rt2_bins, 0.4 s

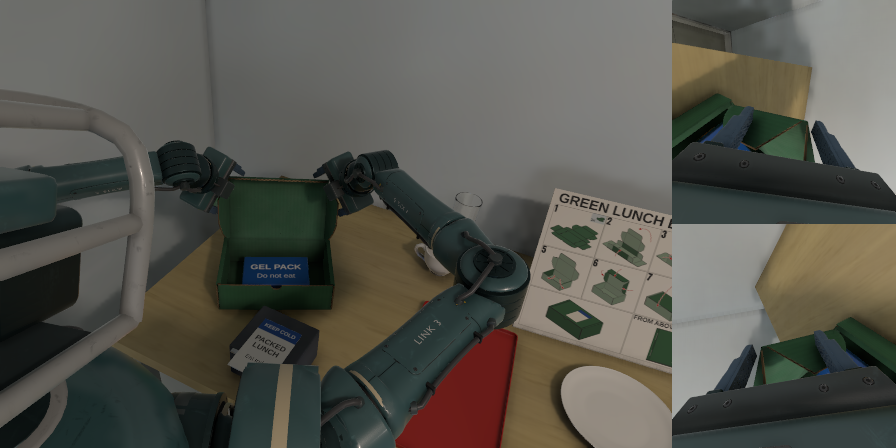R 663 -266 190, 65 34 -68, -48 -50 -72, 81. L 646 -57 190, 71 -22 -67, 55 -42 72, 81. Base. Camera -162 -225 719, 80 -6 -59, -1 -100 9

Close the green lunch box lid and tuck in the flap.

0 102 131 124 132 130 123 113 103 121 125 123 130 133 112 128 128 128
